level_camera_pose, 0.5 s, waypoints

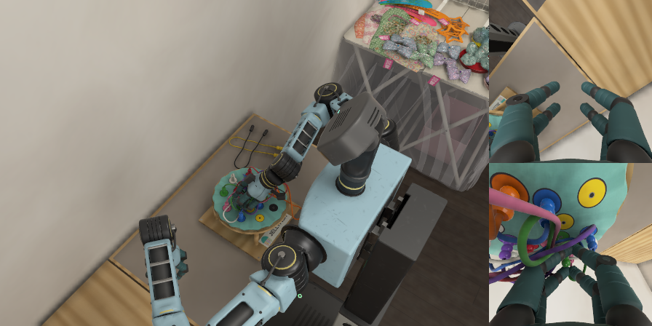R -11 1199 777, -60 80 -2, -11 -10 -99, 0, tips 19 -3 131, 19 7 133, -19 3 131, -19 -8 131. L -200 1130 507, 0 100 0, -98 0 -19, 30, tips 18 23 131, 19 -23 131, -19 -23 131, -19 23 131. Base. Camera 1360, 0 79 61, 100 0 0
R497800444440580498489490401000t500500500i500500500m500500500r500500500 L450783377500600500402500481030t500500500i500500500m500500500r500500500 B500500500

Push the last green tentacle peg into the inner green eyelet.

R494800445440580499489490401000t500522487i500464475m500470479r500531480
